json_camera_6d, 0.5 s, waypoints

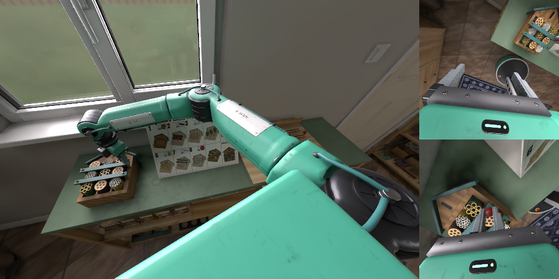R -375 89 610, 0 68 74, 88 35 -32, 17. L -652 93 199, 0 67 74, 88 -35 32, 110. Base. Head -28 48. Camera 655, 0 -67 -74
{"right": {"position": [-0.375, 0.089, 0.610], "rotation": [0.477, -0.648, 0.594, 0.879, 0.352, -0.321], "gripper": 0.017}, "left": {"position": [-0.652, 0.093, 0.199], "rotation": [-0.477, -0.652, 0.589, 0.879, -0.353, 0.321], "gripper": 0.110}, "base": [0.000, 0.000, 0.000], "head": [-0.497, 0.835]}

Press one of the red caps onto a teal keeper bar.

{"right": {"position": [-0.375, 0.098, 0.620], "rotation": [0.477, -0.648, 0.594, 0.879, 0.353, -0.321], "gripper": 0.000}, "left": {"position": [-0.651, 0.093, 0.199], "rotation": [-0.477, -0.653, 0.588, 0.879, -0.352, 0.322], "gripper": 0.110}, "base": [0.000, 0.000, 0.000], "head": [-0.496, 0.835]}
